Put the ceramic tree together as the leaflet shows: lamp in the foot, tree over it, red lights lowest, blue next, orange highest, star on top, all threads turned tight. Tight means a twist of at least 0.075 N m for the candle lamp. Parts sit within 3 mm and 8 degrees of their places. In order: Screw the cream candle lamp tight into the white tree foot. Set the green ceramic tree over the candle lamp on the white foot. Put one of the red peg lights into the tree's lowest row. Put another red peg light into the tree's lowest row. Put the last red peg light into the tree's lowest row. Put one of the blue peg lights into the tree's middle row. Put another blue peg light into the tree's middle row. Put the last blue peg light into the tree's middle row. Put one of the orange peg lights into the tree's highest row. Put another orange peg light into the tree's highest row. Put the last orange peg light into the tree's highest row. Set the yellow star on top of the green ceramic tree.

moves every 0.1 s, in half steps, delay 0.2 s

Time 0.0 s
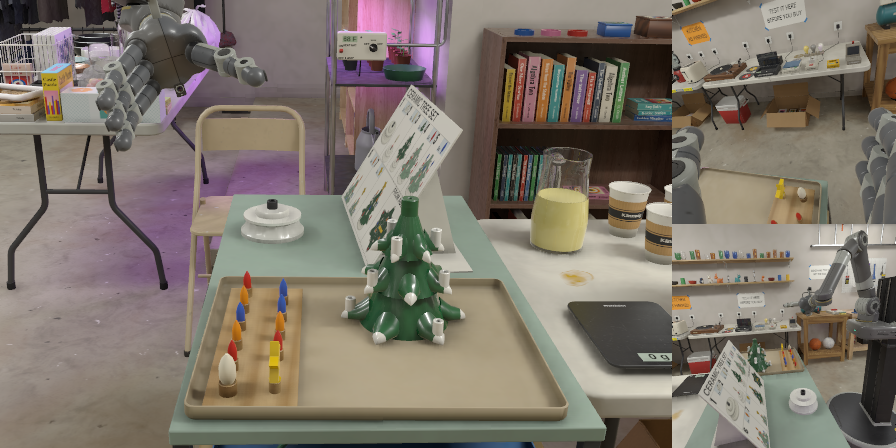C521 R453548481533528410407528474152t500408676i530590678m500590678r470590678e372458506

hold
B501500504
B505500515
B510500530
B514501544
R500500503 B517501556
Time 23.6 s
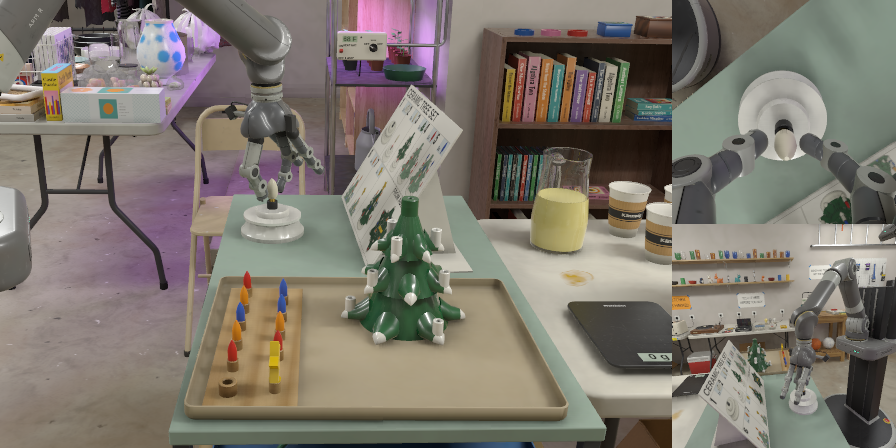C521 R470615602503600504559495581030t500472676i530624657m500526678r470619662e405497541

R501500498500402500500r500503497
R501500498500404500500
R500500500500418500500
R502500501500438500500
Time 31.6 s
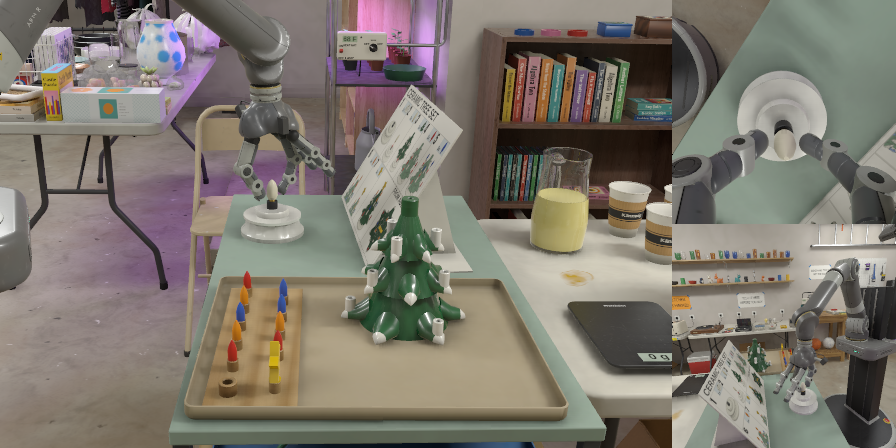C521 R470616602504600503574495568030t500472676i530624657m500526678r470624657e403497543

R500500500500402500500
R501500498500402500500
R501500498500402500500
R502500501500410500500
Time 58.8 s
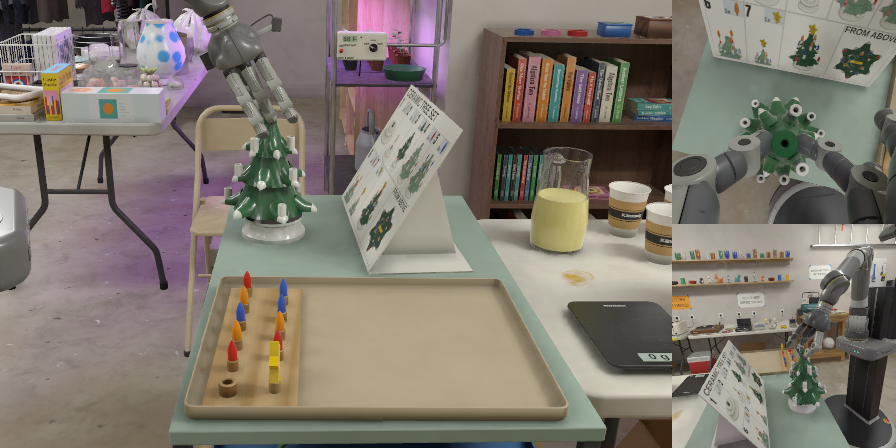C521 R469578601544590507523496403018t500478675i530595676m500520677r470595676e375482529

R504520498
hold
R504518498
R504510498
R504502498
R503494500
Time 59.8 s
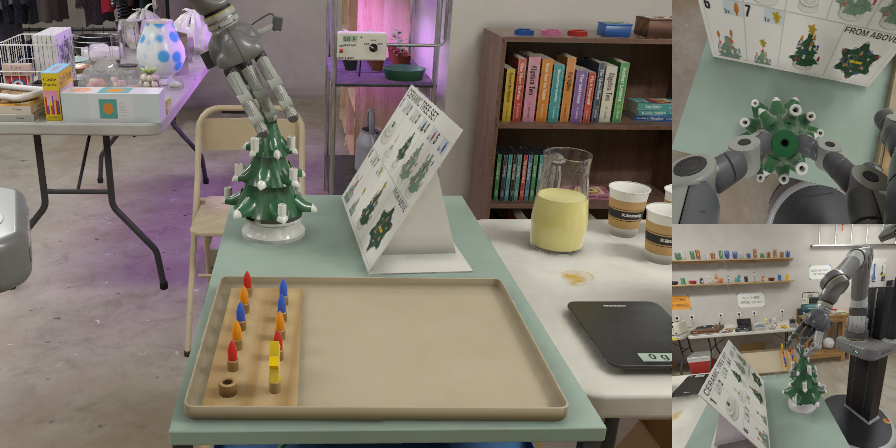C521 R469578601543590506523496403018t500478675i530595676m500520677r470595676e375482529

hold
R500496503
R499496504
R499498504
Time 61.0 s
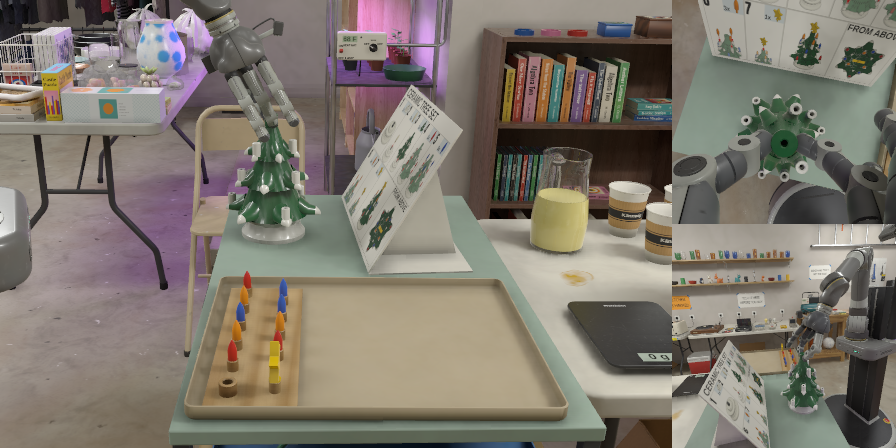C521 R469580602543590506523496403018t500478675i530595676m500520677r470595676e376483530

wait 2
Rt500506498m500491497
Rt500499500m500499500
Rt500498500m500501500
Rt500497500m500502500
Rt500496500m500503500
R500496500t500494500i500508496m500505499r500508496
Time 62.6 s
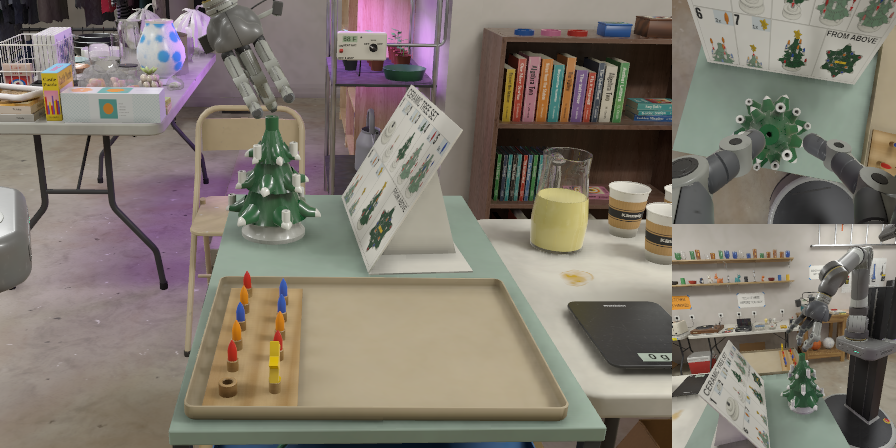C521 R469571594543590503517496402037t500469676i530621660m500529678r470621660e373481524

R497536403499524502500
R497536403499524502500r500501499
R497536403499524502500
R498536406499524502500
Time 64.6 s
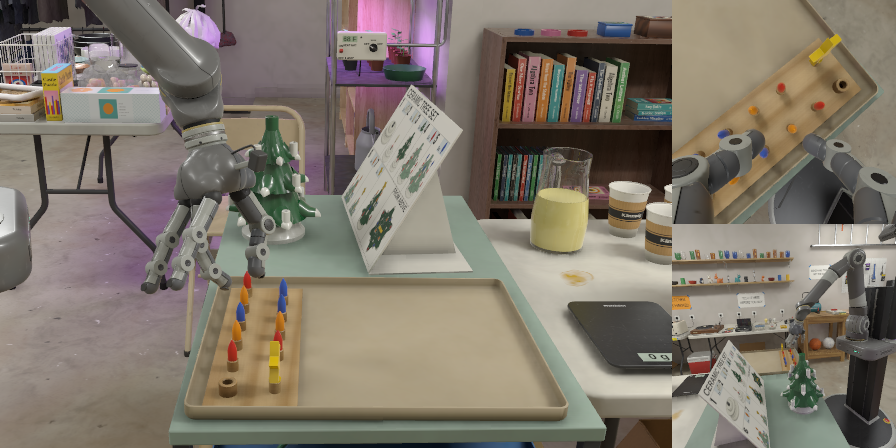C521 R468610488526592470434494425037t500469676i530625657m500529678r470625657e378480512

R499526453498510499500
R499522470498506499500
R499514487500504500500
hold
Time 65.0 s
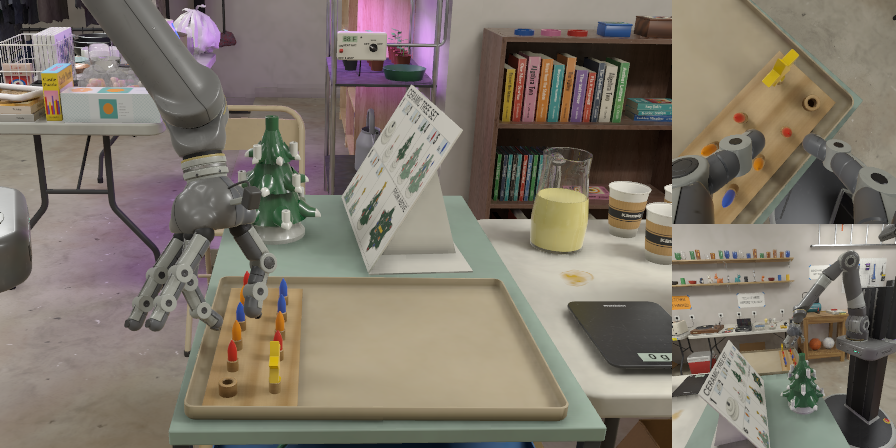C521 R468616471521592467424494435037t500469676i530625657m500529678r470625657e387483515

hold
hold
R497512500t500505500m500495500
R497526500t500503499i500499501m500496499r500499501
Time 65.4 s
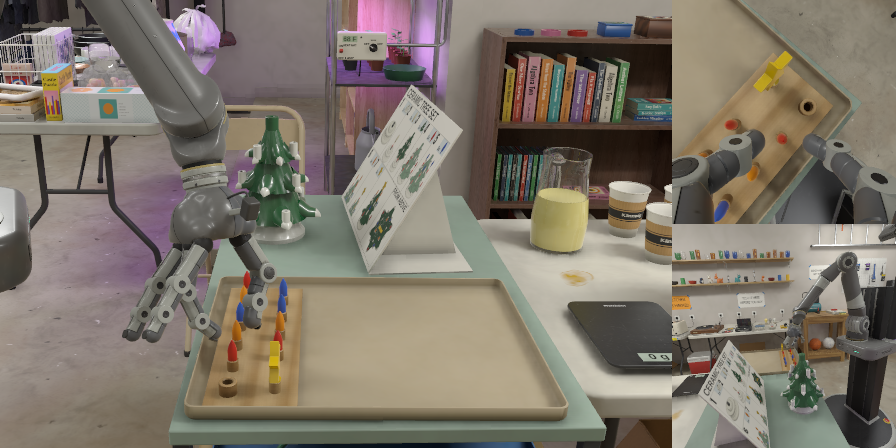C521 R468619469520592467423494437037t500469676i530625657m500529678r470625657e390484515

R497534500t500507498i500495504m500490497r500496504
R497536500t500502499i500501500m500497499r500500501
R499532502t500505499i500498502m500492498r500497502
R500526500t500500501i500503497m500502502r500502498
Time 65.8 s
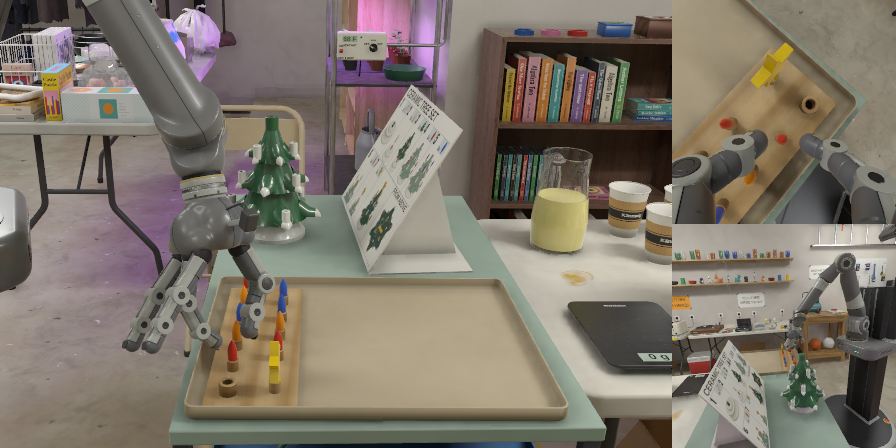C521 R467624469520592466423494437028t500472675i530623658m500524677r470624658e394485517

R500514500t500503500i500500501m500496500r500500499
Rt500499501i500502498m500504502r500503497
Rr500503497
Rr500503497
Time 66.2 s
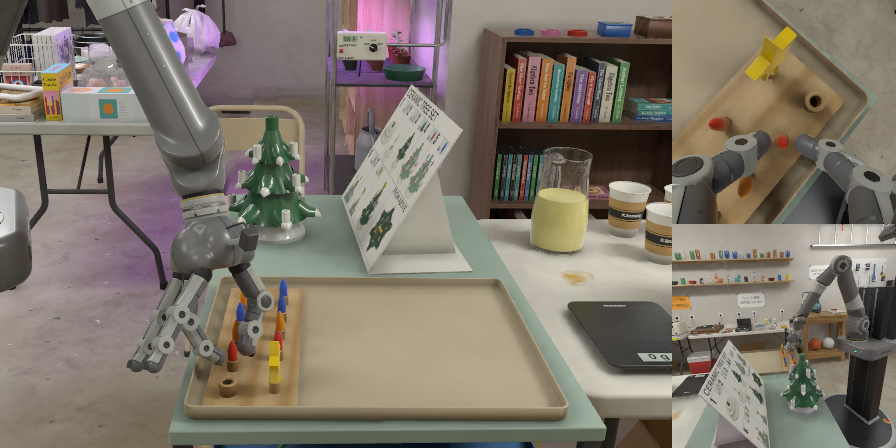C521 R467629469520592466423494437022t500475675i530623658m500521677r470620661e399488519

Rt500503500m500496500r500506494
Rt500504500
Rt500505500m500494500
Rt500504500m500495500
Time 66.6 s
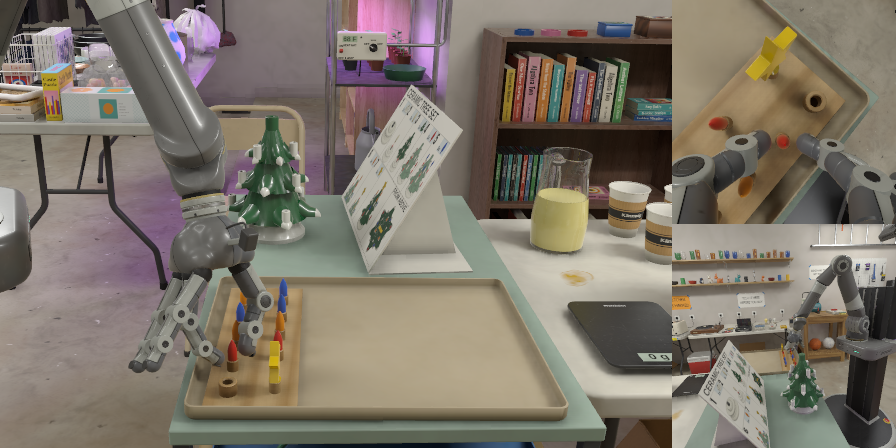C521 R467629469520592466423494437022t500476676i530625657m500521678r470618663e399488519

Rt500504500m500495500
Rt500504500m500495500r500506495
Rt500504500m500495500
Rt500501500m500497499
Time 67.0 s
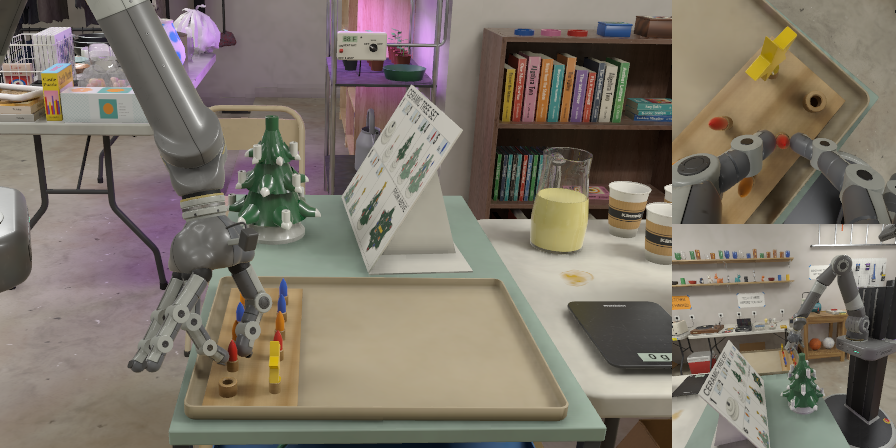C521 R467629469520592466423494437011t500481676i530625657m500515678r470619662e399488519

Rt500503499i500497503m500493497r500501499
Rt500506497i500493506m500489495r500495504
R500498500t500507497m500489495r500491507
R500482500t500508497i500492506m500488495
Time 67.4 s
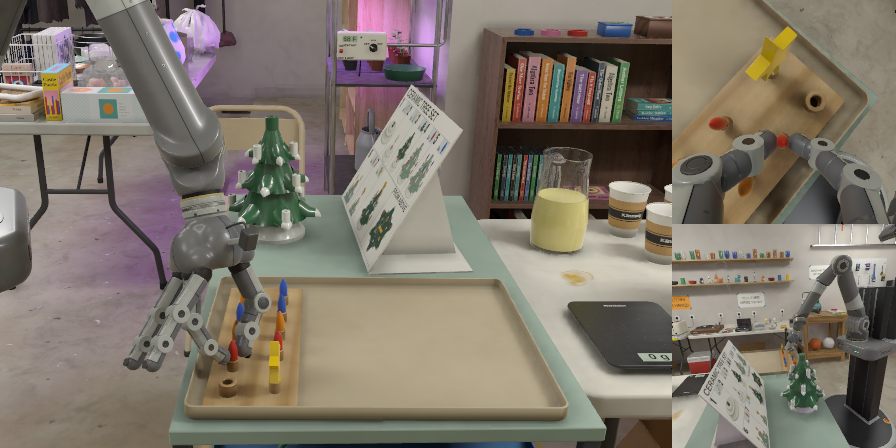C521 R467629469520592466423494437009t500481676i530624658m500514678r470623658e398488519

R500466503i500492506r500492506
R496452512500498500500i500492506r500492505
R493446527500496500500i500492505r500492505
R487448554500492500500i500492505r500492505
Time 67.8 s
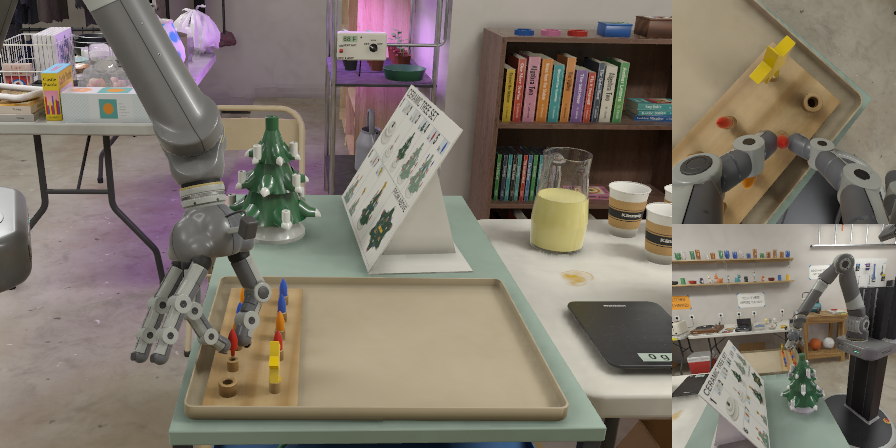C521 R467624470520592467423494436008t500482675i530614665m500513678r470614665e395486518

R480456577500488500500i500492505r500492505
R477468589499486502500i500492505r500492505
R477480596499486502500i500492505r500492504
R476490600500484500500i500494503r500493503
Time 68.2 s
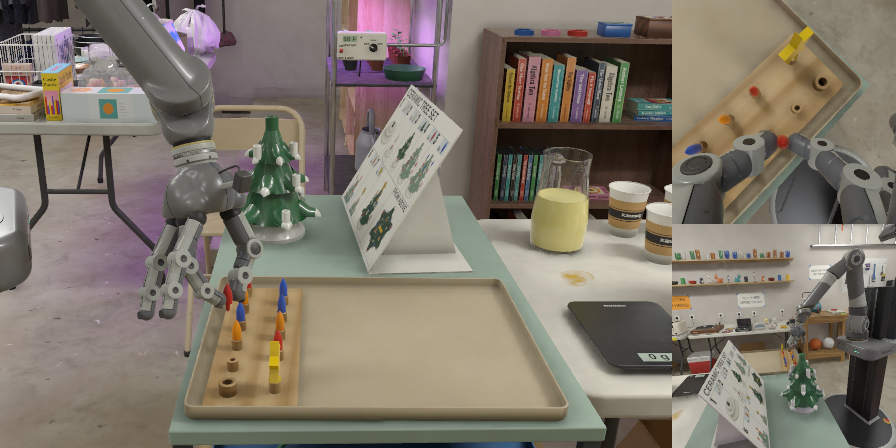C521 R463613483524592468428495431008t500482675i530605671m500513678r470604672e379481514

R473494601502484501500
R473496601502486501500r500496502
R476498600502484501500i500498501
R476498600502484501500
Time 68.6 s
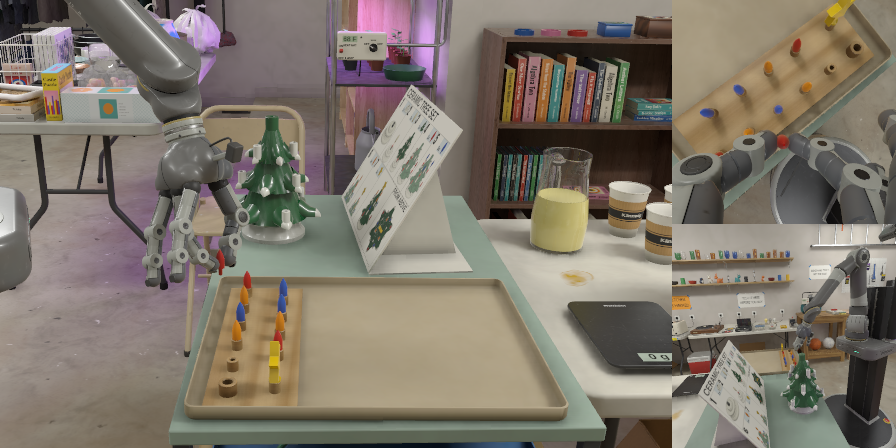C521 R458611505527592471437494423008t500482675i530598675m500513678r470596675e370479510

R476498600502484501500i500497501
R476498600502484501500
R478498602502484501500
R478498602502484501500
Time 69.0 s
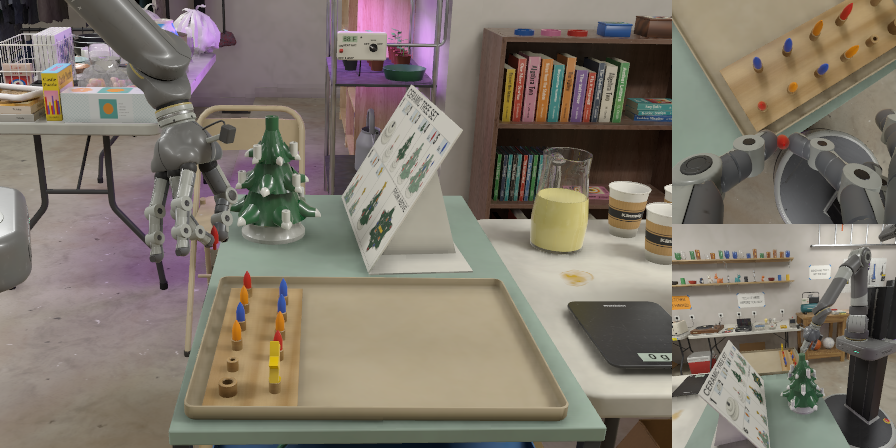C521 R452610527530592474446494416008t500482675i530595676m500513678r470594676e368479511

R479498603502484501500
R480498601502484501500
R482498602502484501500
R483498601502484501500
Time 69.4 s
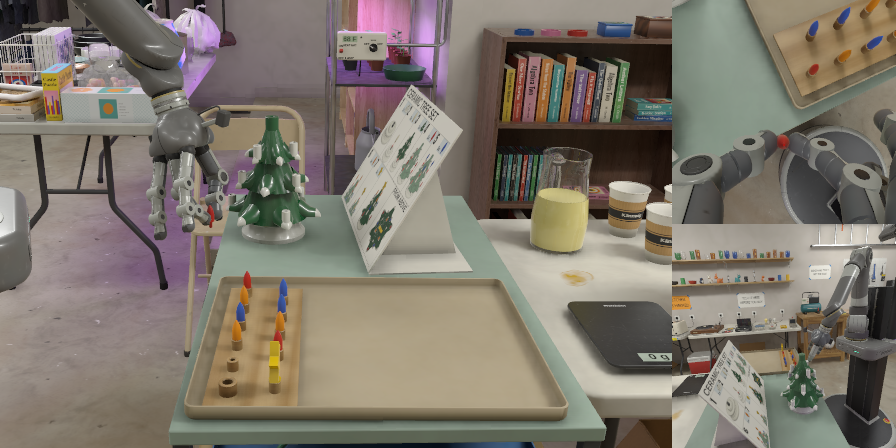C521 R447610550533592478457494410008t500482675i530594676m500513678r470594676e369479517

R486498600500484500500
R490498601500484500500
R495498601502484501500
R506498599503484500500
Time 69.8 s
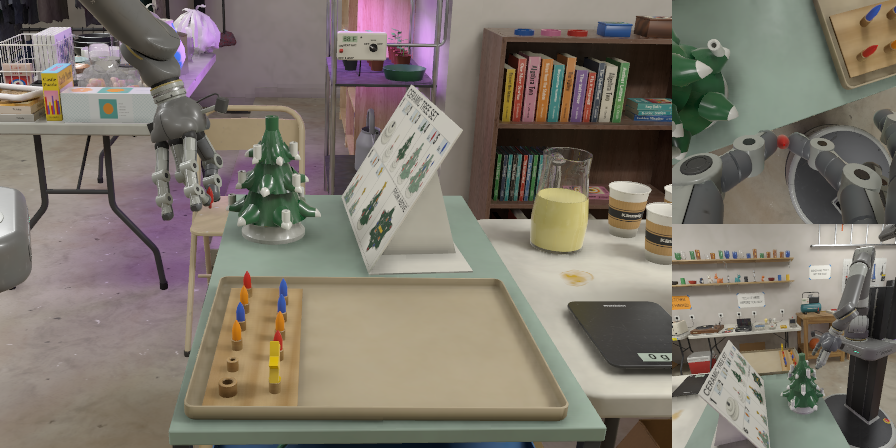C521 R443609573535592482468494405008t500482675i530594676m500513678r470594676e370481526

R515498594503484500500
R520500583503488500500
R522504567503490500500
R521510547502492501500
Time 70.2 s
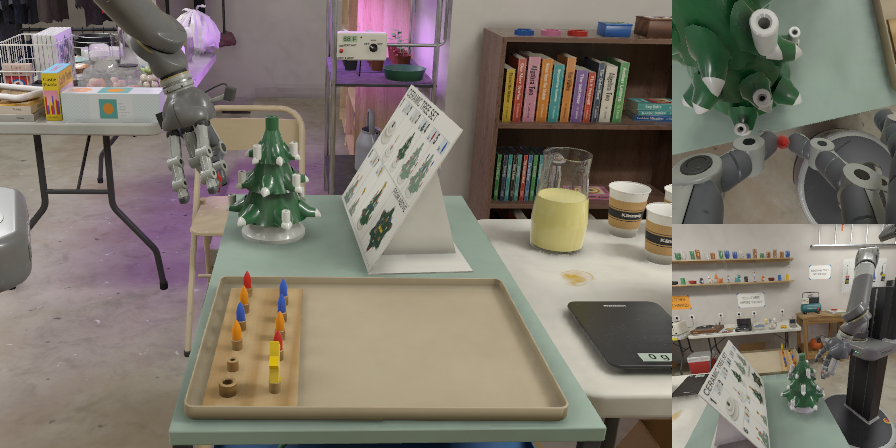C521 R445609595537592486479494402008t500482675i530594676m500513678r470594676e374485538

R519512528500494500500
R511508512
hold
R501498498503500500500
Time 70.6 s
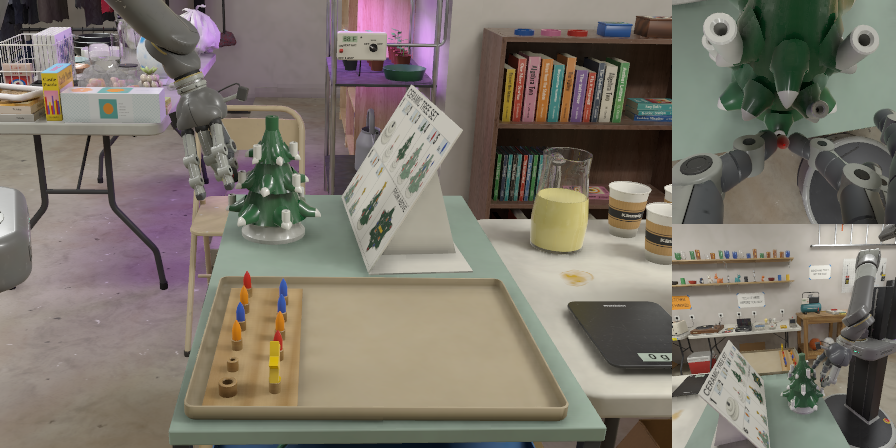C521 R449611604537592488484493401008t500482675i530594676m500513678r470594676e377489546

hold
hold
R498506499
R498512499
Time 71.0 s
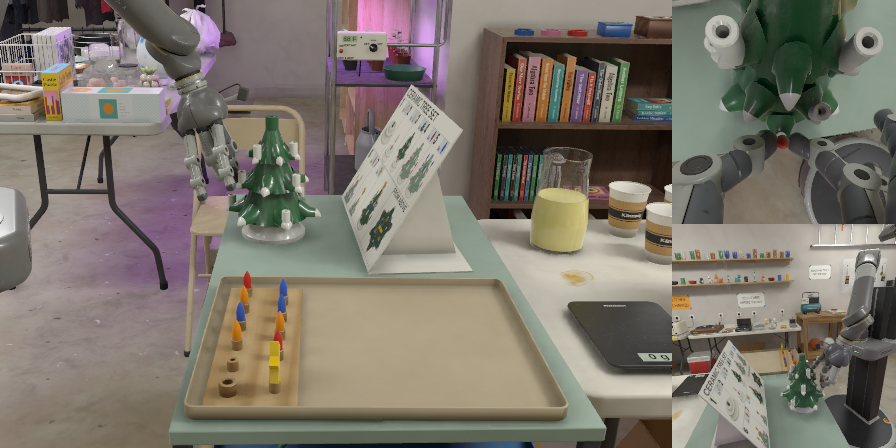C521 R449611604537592489484495401008t500482675i530594676m500513678r470594676e377489546

R498514499
R500512500
R500512500
R501512498
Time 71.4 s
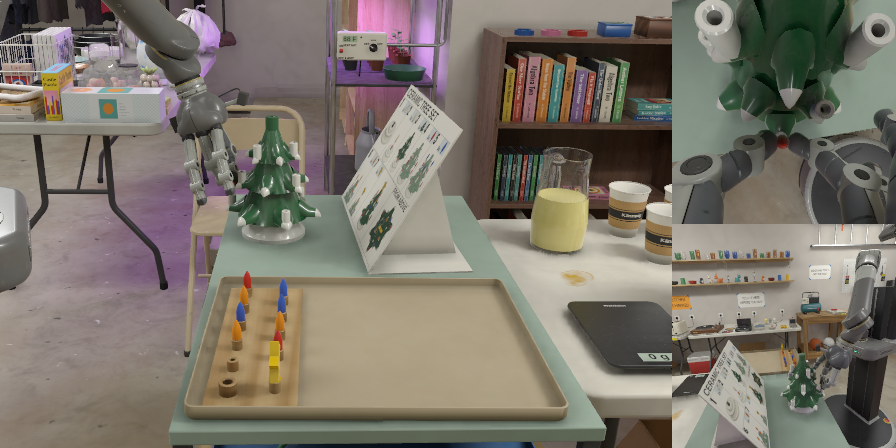C521 R449613604537592489484495401008t500482675i530594676m500513678r470594676e378489547

R500512497
R498512499
hold
R500502500
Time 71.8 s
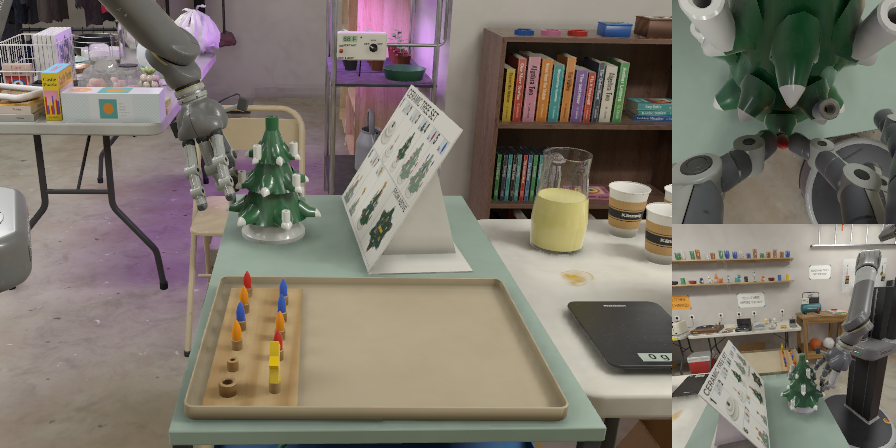C521 R449616604537592489484495401008t500482675i530594676m500513678r470594676e378490549

hold
hold
R500498500t500504499m500494498
Rt500499500m500499500
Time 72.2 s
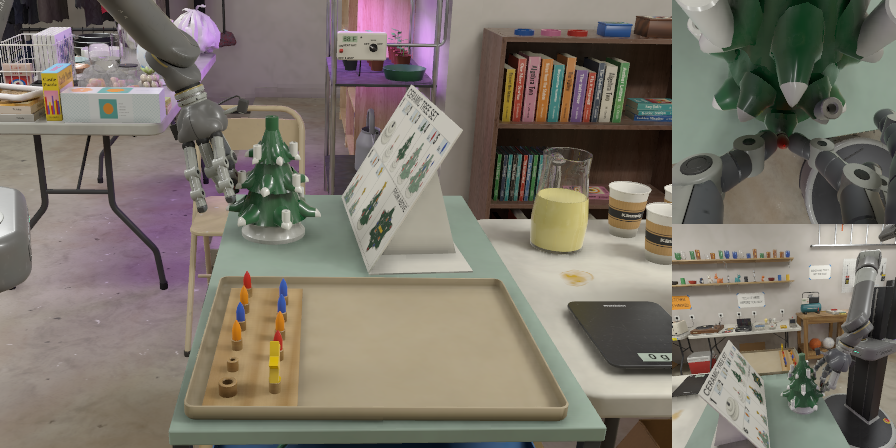C521 R449617604537592489484495401008t500482675i530594676m500513678r470594676e378490549

R500498500t500498500m500502500
R500498500t500497500m500503500
Rt500496500m500504500
R498496499t500493500i500509496m500508500r500509496
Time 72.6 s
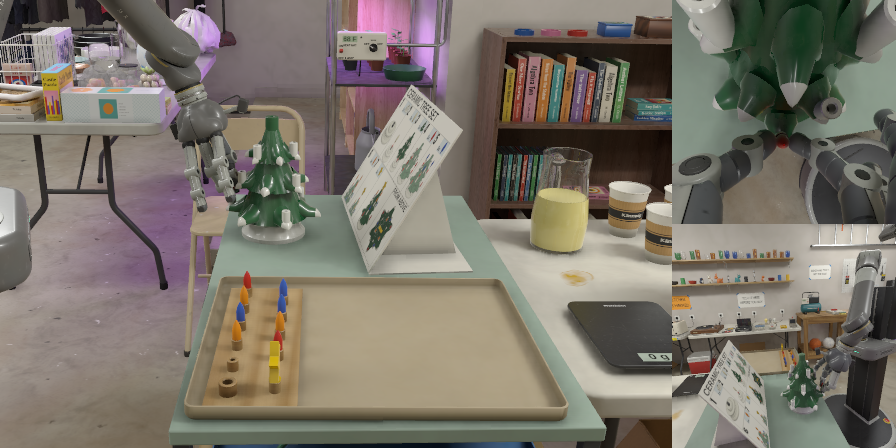C521 R449616604537592489484495401011t500480676i530594676m500515678r470594676e378490549

R490482500t500495500i500519490r500517491
R481466499t500497500i500520488r500520488
R474456484500496500500i500516489r500519487
R474456464500490500500i500513490r500514489
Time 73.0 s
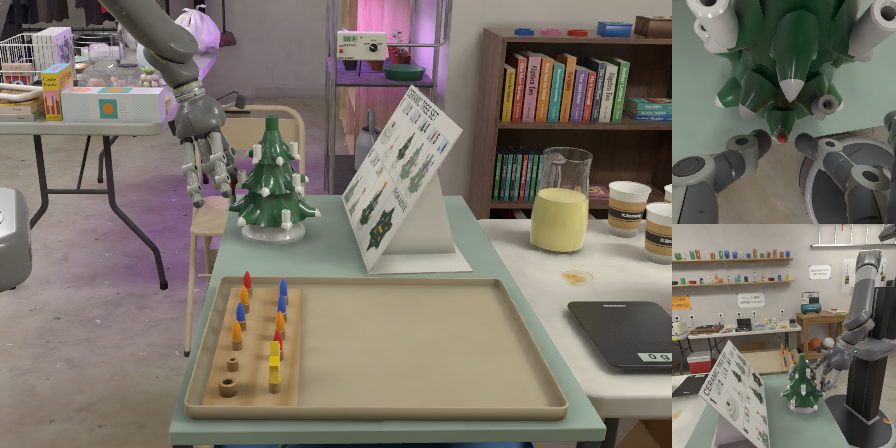C521 R447614604537592489484495401024t500475676i530607671m500522678r470605671e378490548

R479474432500480503500i500510492r500510492
R488494406500474503500r500506495
R497508393500472503500i500503497
R503512392499472504500i500502498
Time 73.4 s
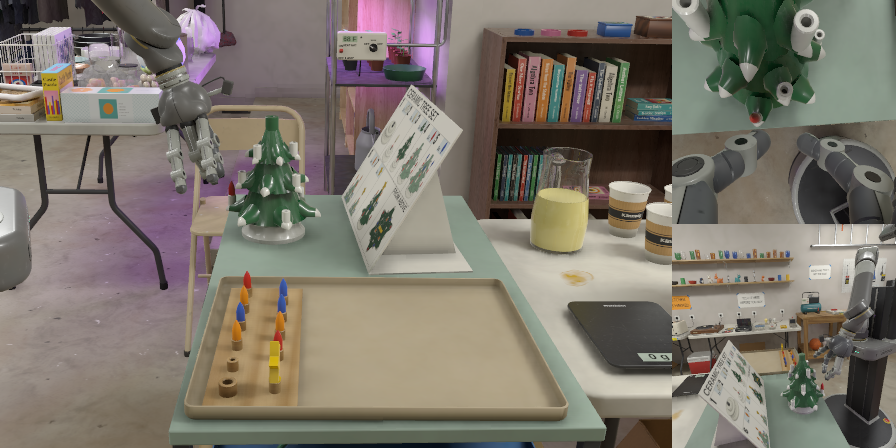C521 R443606596538592493493495400025t500474676i530621660m500523678r470621660e372484535

R510514392498472503500
R515514395499472502500
R521514400499472502500
R528512405498474503500
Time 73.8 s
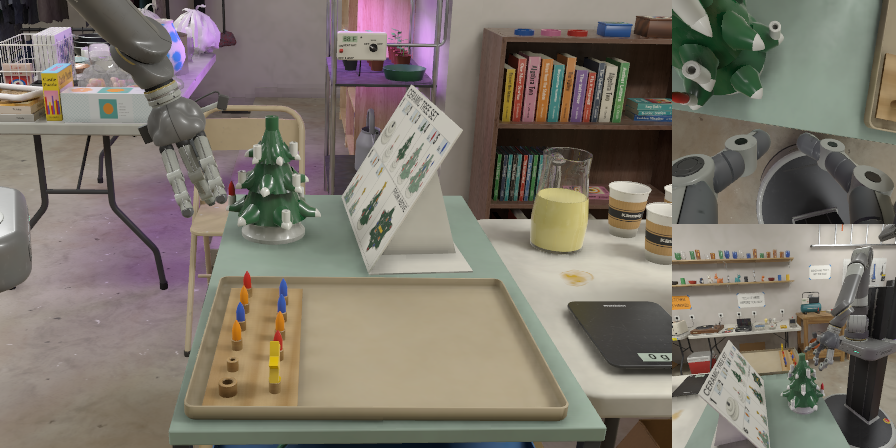C521 R444609569537593502518495402025t500474676i530624657m500523678r470624657e367479517

R531512417498476503500
R531510431499480502500
R531508439499482502500
R531508441499482502500
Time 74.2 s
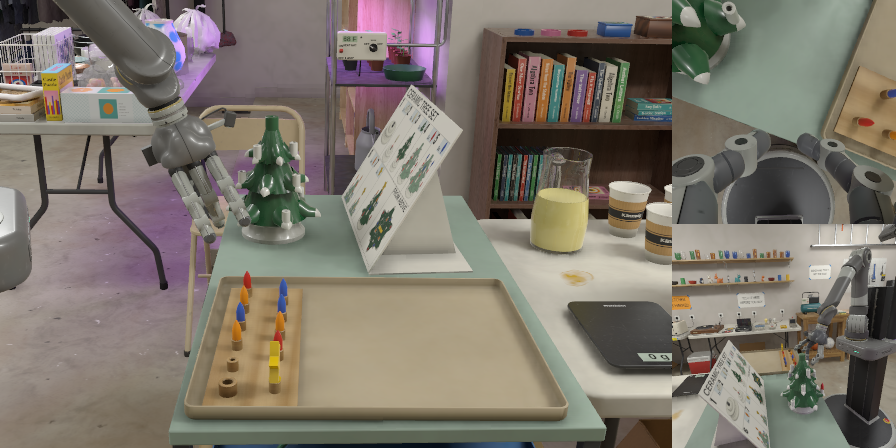C521 R450612550534594509537496407025t500474676i530624657m500523678r470624657e365479509

R532508444497482500500
R532508447497484500500
R534510448499484502500
R535512446499484502500
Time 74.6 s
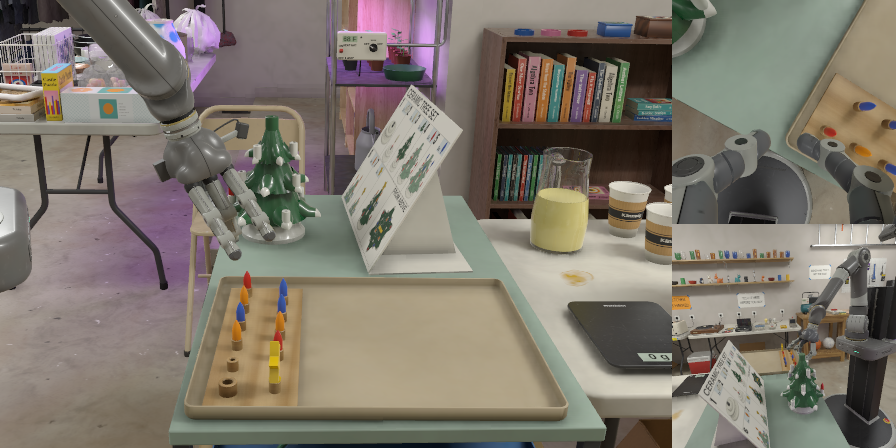C521 R457614537531594513550495413025t500474676i530624657m500523678r470624657e368479509

R532514447498484499500
R524518458500486500500
R517516473500490500500
R508510489
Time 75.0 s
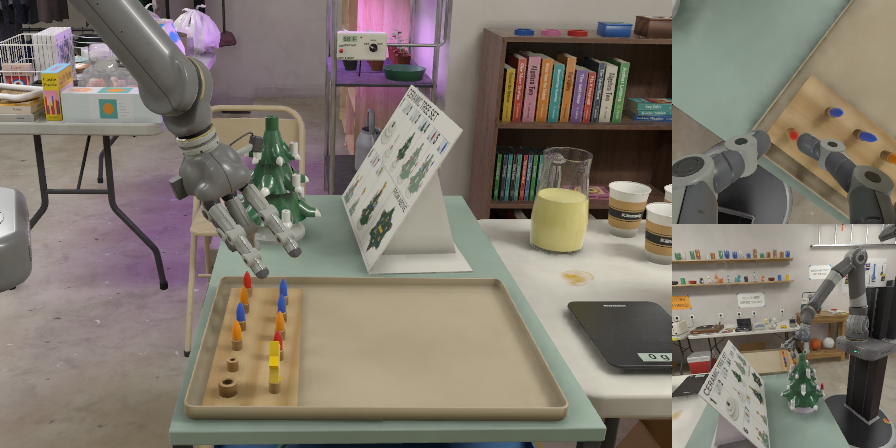C521 R464617526529594516559495420025t500474676i530624657m500523678r470624657e375480513

R501502496
hold
R500500500
R502504501
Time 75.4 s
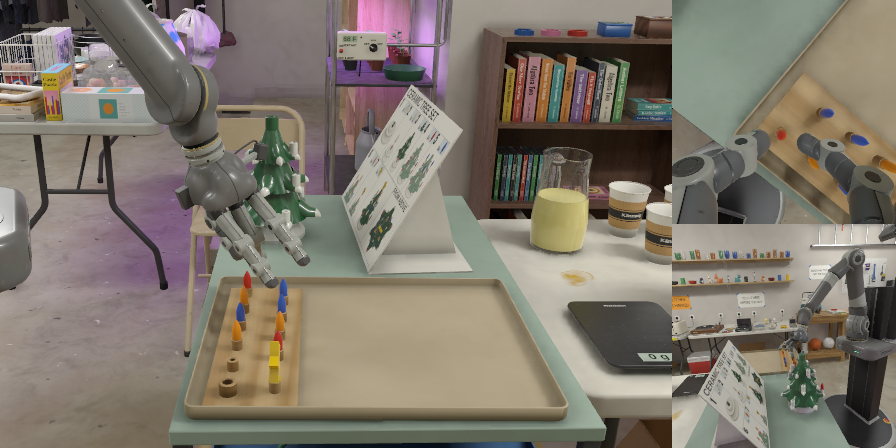C521 R466619523528594517562496422025t500474676i530624657m500523678r470624657e379481514

R499514502
R499526502
R500536500
R500538500
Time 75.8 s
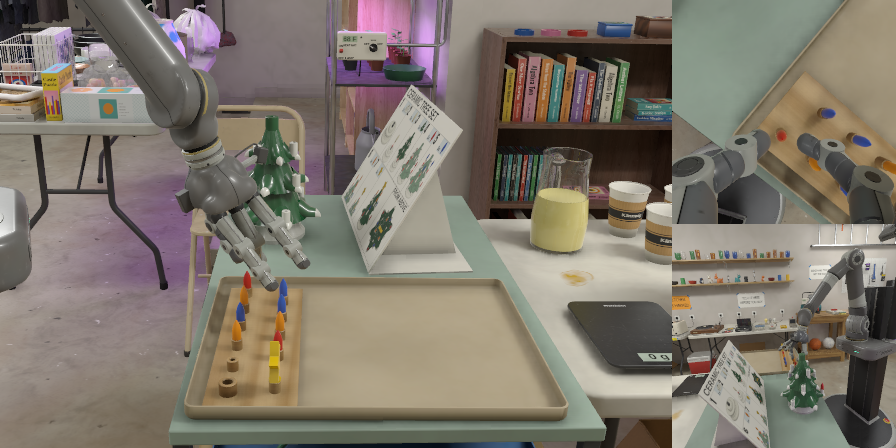C521 R466621524528594517562495422025t500474676i530624657m500523678r470624657e380481515

R497532500
R498524499
R500512500
hold
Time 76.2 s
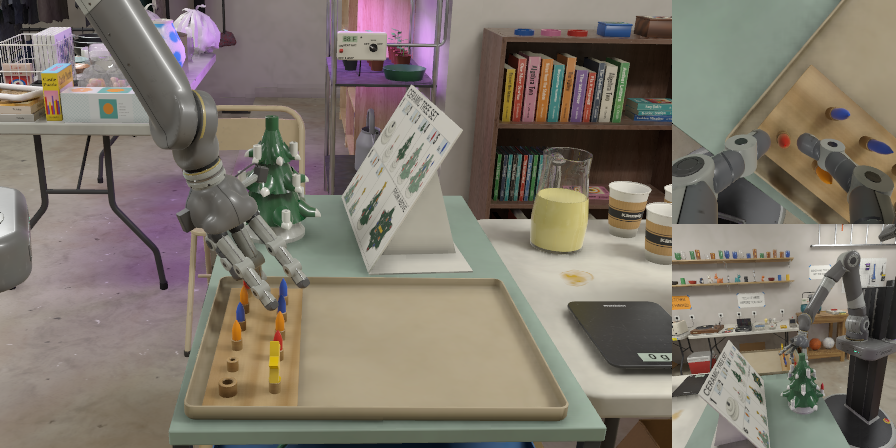C521 R466628524528595517562496422025t500474676i530624657m500523678r470624657e387483517

hold
hold
Rt500505500m500495500
hold
Rt500505500m500495500
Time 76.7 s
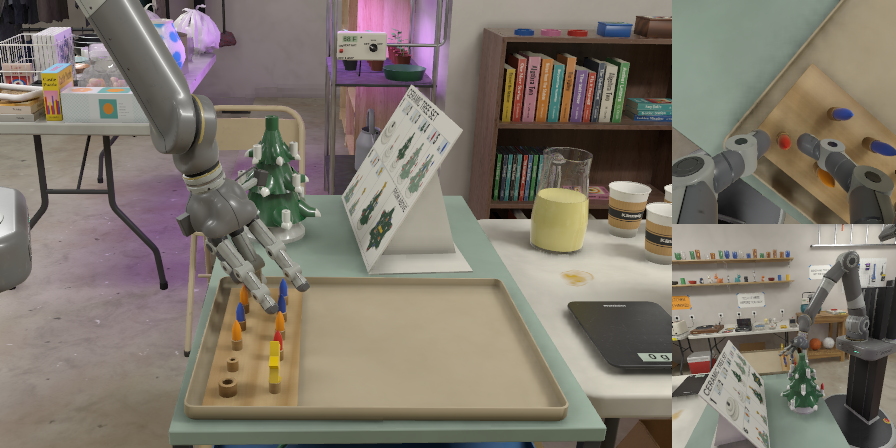C521 R466629524528594517562495422025t500474676i530624657m500523678r470624657e389484518

Rt500505500m500494500
Rt500505500m500494500
Rt500505500m500494500
Rt500505500m500499500
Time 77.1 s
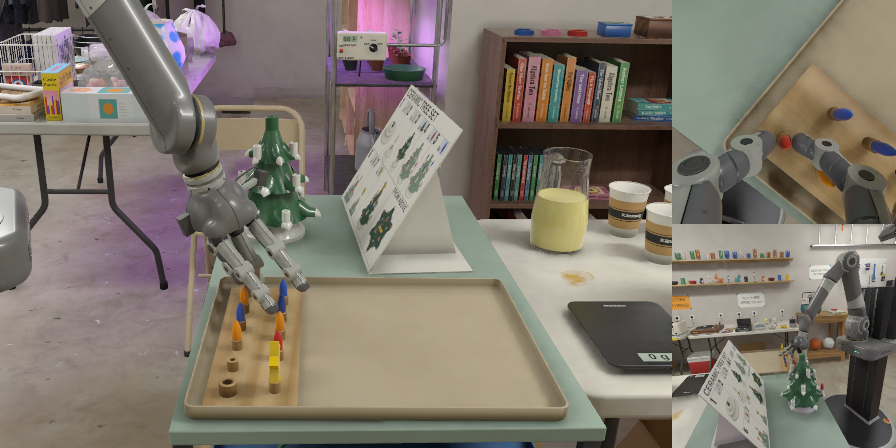C521 R466629524528594517562495422013t500480676i530624657m500517678r470624657e389484518

Rt500502499i500499501m500495498r500499501
Rt500504498i500496504m500490496r500495505
Rt500506497i500493506m500486494r500493506
R500496500t500507497i500493506r500493506
R500480500t500508497i500492506m500487495r500492506
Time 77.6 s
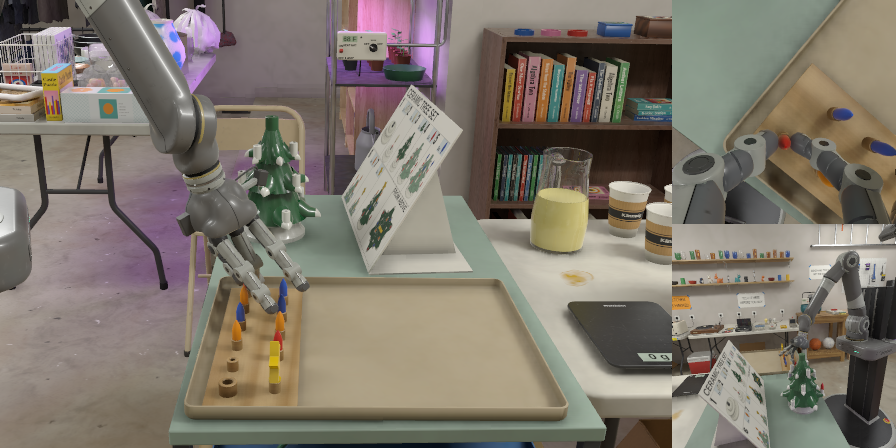C521 R466629524528594517562495422009t500482676i530624658m500515679r470623658e389484518

R502464504500498500500i500492506r500492506
R505458518500488500500i500492506r500492506
R509460533499478502500i500492505r500492505
R513468544499470502500i500492505r500492505
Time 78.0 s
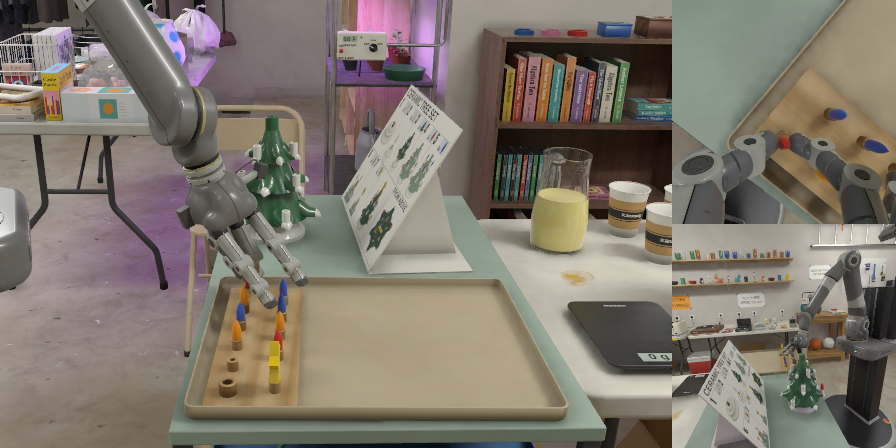C521 R466625524528594517562495422008t500483676i530615665m500514678r470614666e385482517

R515476552500464500500i500492505
R515484555500462500500i500492505r500494503
R514488556500462500500
R516488558503462500500r500495502
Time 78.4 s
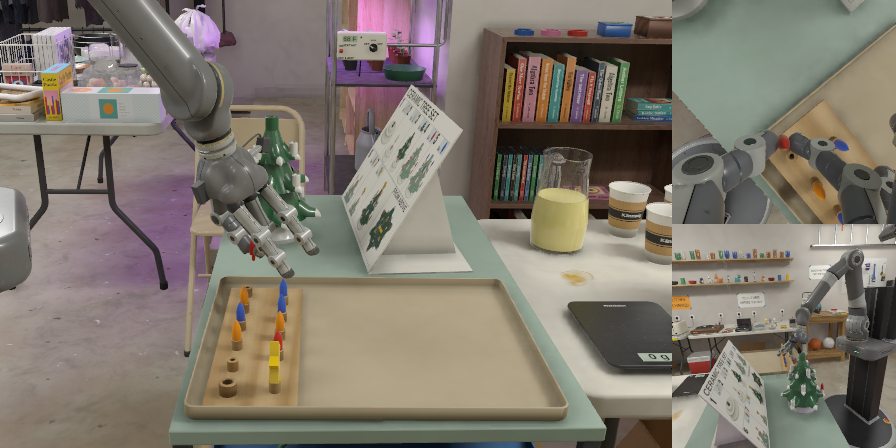C521 R468618532524595521576495435008t500483676i530606671m500514678r470606671e383482517

R516488558503462500500r500495502
R514488556502462501500i500499500r500495502
R514488556502464501500
R516490558501464498500
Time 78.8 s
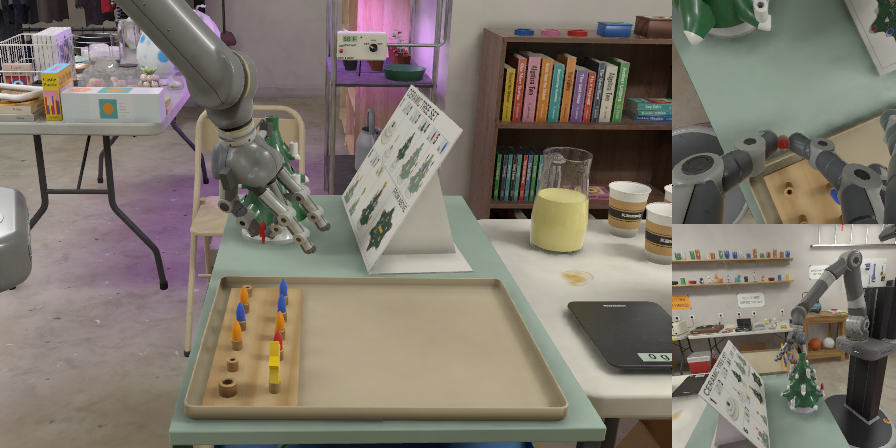C521 R471615545517595528591495460008t500483676i530600675m500514678r470600674e387483520

R516490558501462498500i500497501r500498501
R516488558502462501500
R516488558502462501500
R516490558501462498500
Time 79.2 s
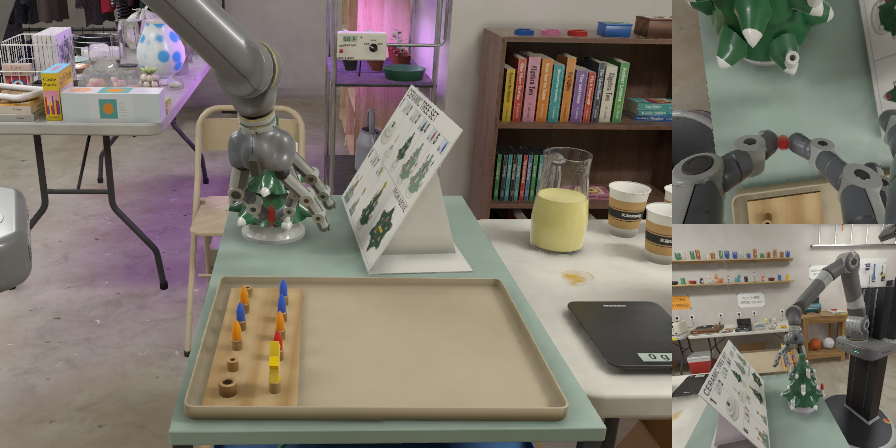C521 R474613558509594532599495488008t500483676i530599675m500514678r470596676e393486524

R514492556501466498500
R512496550502470501500
R511498544502474501500
R506504536500480500500
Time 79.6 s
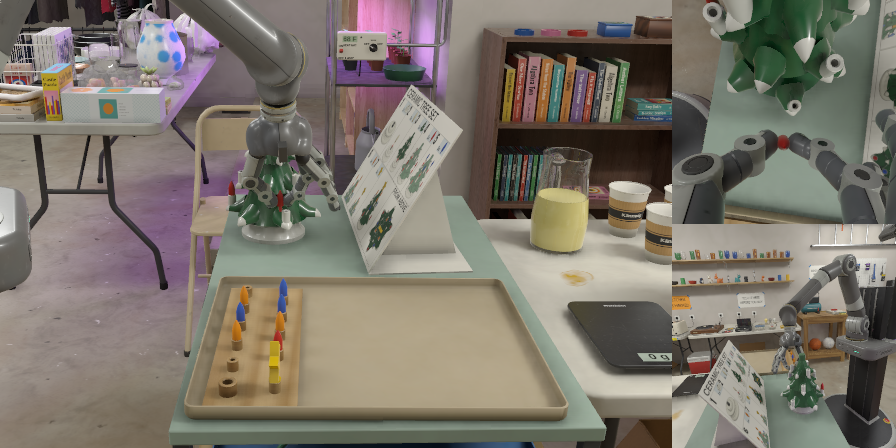C521 R477611571499594533598495517008t500483676i530596676m500514678r470595676e399490528

R502508526500488500500
R501504513503494500500
R500500503
hold
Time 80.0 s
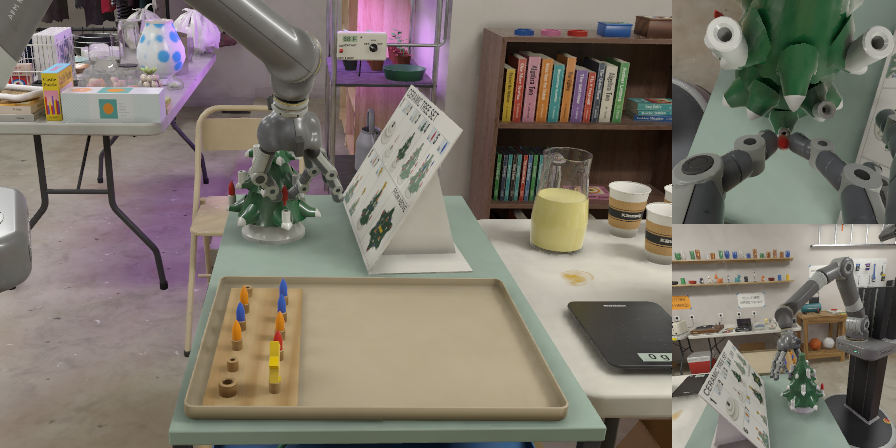C521 R479611580492594532593496535008t500483676i530596676m500514678r470594676e404493532

hold
R502506501
R502512501
R500514500
